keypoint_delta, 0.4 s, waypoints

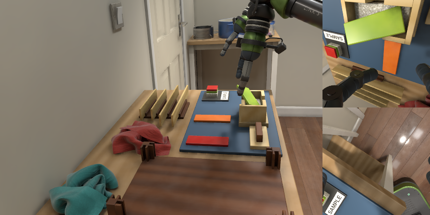R 300 290 1271, -20 97 13, 91 13 40, 126, tips 0 -75 146, 12 74 147, -12 74 147. L 216 267 852, -11 89 44, -30 39 -87, 100, tips 0 61 145, 12 -106 126, -12 -4 144. Base. Camera 427, -3 37 93, 100 9 0

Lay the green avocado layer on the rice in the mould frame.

R500500499500500500500500500 L521505498513503528411453520t500500500i500501501m500500500 B500500500
